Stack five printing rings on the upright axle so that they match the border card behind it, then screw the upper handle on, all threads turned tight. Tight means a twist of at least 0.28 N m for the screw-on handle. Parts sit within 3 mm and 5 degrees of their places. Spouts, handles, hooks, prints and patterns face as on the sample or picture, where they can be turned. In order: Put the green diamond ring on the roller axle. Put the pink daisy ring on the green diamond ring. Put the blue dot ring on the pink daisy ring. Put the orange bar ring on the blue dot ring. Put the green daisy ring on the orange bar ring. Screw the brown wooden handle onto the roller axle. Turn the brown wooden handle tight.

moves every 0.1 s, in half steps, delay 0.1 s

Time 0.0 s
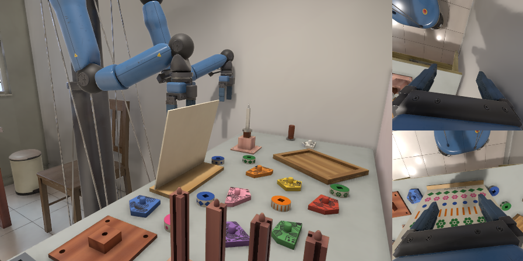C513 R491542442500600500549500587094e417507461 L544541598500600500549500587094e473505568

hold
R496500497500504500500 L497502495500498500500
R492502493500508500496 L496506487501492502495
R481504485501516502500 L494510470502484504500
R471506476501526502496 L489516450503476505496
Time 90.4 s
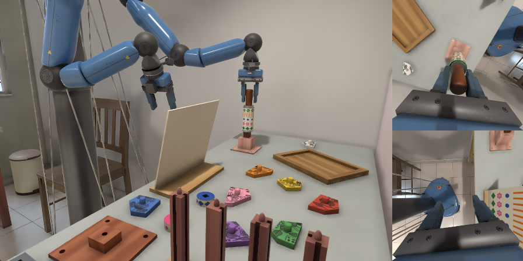C513 R474534475516591538592500460069e388504461 L558532511500600500403500525038e485484542

L498500500500390500500
L500500500500392500462
L500500500500392500500
L500498500500398500500
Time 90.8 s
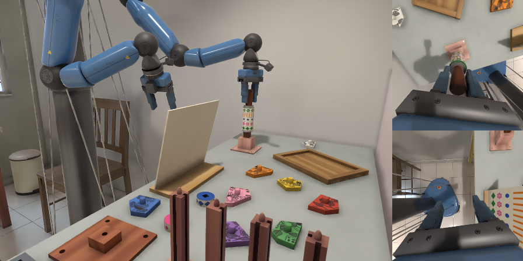C513 R474534475516591538592500460069e388504461 L558532511500600500416500446038e485484542

L500498500500436500500
L500500500500486500500
L500500500500544500500
L500500500500588500500
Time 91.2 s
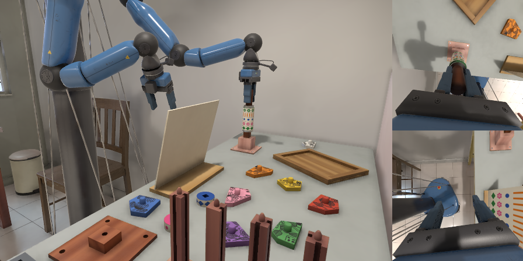C513 R474534475517591538592500460069e388504461 L558532511500600500437500422028e485484542

L500500500500606500500
L500500500500608500500
L500500500500610500500
L500500502500610500500
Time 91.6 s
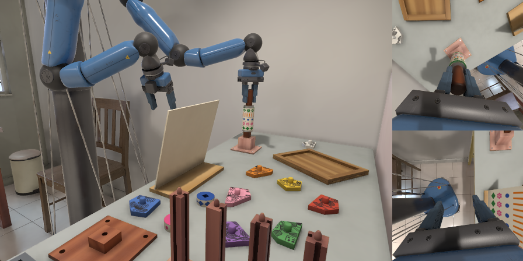C513 R474534475516591538592500460069e388504461 L558532511500600500401500490028e485484542

L500500502500610500500
L500500500500610500500
L500500500500610500500
L500500500500610500500
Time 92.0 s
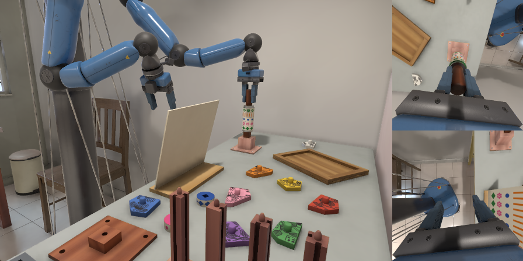C513 R474534475517591538592500460069e388504461 L558532511500600500426500568028e485484542

L500500500500610500500
L500500502500608500500
L500500502500608500500
L500500500502610500500
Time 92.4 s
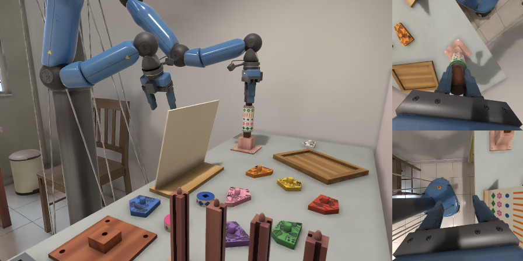C513 R474534475517591538592500460069e388504461 L558532511500600500500500600028e485484542

L500502500502610500500
L500502502500610500500
L500502502500610500500
L500502500502610500500
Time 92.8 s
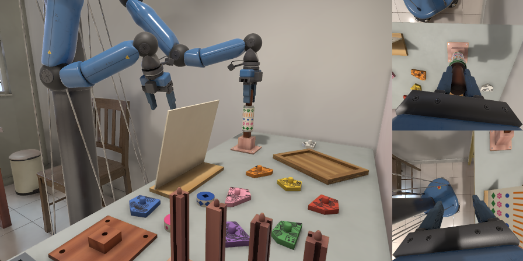C513 R473534475517591538592500460069e388504461 L558533511500600500574501567028e485484542

L500502500502610500500
L502502500500612500500
L502502500500614500500
L502502502500614500500
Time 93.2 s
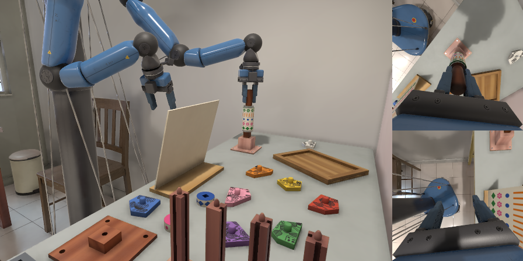C513 R473534475517591538592500460069e388504461 L558533511500600500600500490028e485484542

L500502500500612500500
L500502500500604500500
L500502500500568500500
hold
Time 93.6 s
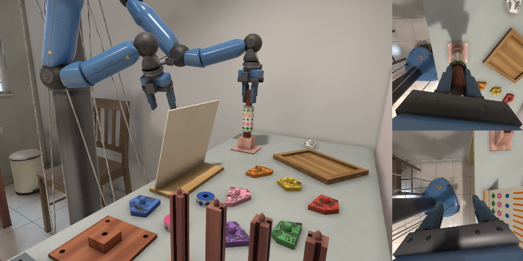C513 R474534475516591538592500460069e388504461 L558533511500600501565500424029e485484542

hold
hold
L500500500500548500500
L500500500500588500500
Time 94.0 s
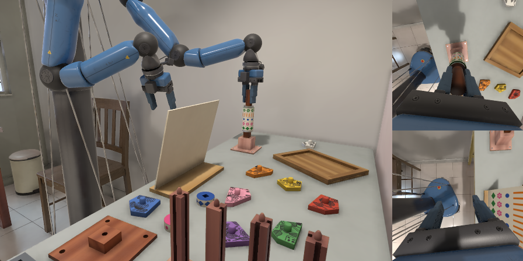C513 R473534475517591538592500460069e388504461 L558533511500600500558500419028e485484542

L500500500500564502500
L500500500500526500500
L500500500500506500500
hold
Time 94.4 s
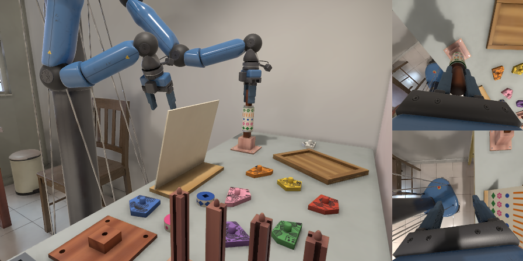C513 R473534475517591538592500460069e388504461 L558533511500600500524500403028e485484542

hold
L500500500500548500500
L500502500500586500500
L500502500500566500500
hold
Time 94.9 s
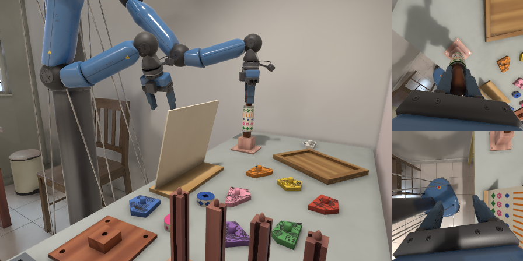C513 R474534475516591538592500460069e388504461 L558533511500600500493500400028e485484542

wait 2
L500500502500504500540
L500500502500504500540
L500500502500504500540
L500500500500504500540
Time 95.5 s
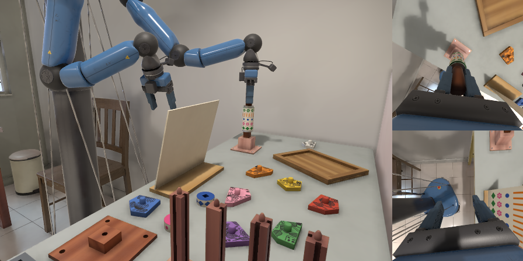C513 R474534475516591538592500460069e388504461 L558533511500600500483500401028e485485542

L500500500500504500540
L500500500500502500531
hold
hold
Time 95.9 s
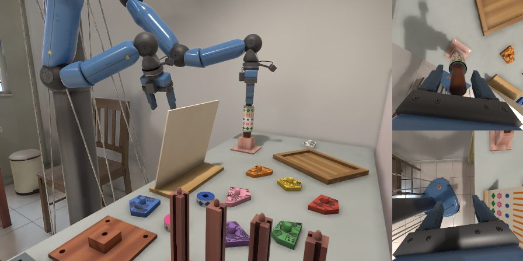C513 R474534475516591538592500460069e388504461 L558533511500600500482500402068e485484542

L492498501500500498500
L480496503500498494500
L456496507499492488500
L430494507499488482500
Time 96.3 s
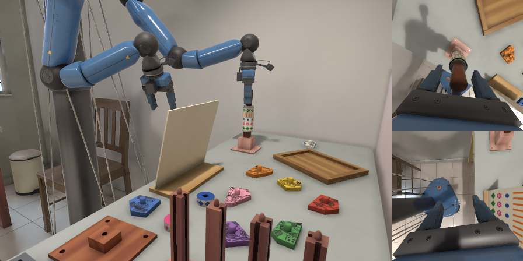C513 R474534475516591538592500460069e388504461 L555532512503600500484500401070e482487542

L412494506499484482500
L406492502497482486500
L420492501499486492500
L446496500500490494500
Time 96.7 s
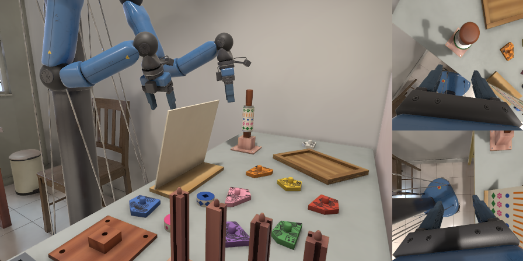C513 R473534475517591538592500460069e388504461 L536531513516599499495500400070e463500547

L472500498500494496500
hold
hold
hold
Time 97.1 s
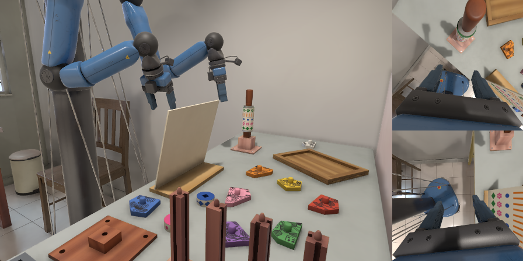C513 R474534475516591538592500460069e388504461 L531531512518598500499500400070e456503549

L498498500
hold
hold
hold
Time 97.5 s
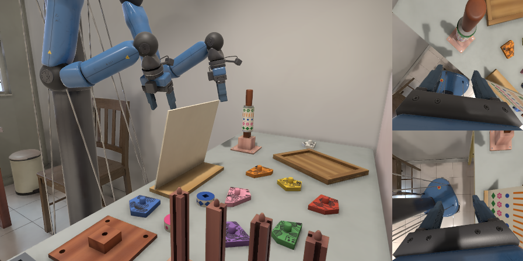C513 R473534475517591538592500460069e388504461 L531530512518598500499500400070e456503549

hold
hold
hold
hold
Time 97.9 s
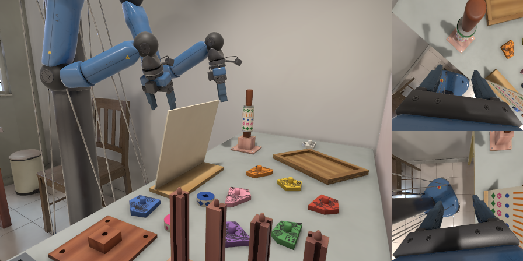C513 R474534475516591538592500460069e388504461 L531530512518598500499500400070e456503549

hold
hold
hold
hold
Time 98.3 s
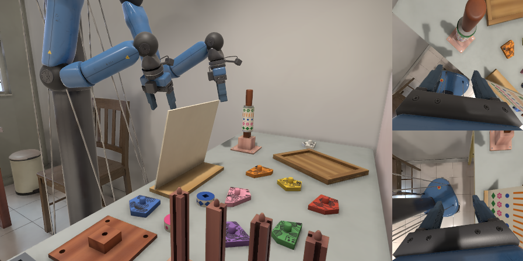C513 R474534475516591538592500460069e388504461 L531530512518598500499500400070e456503549

done
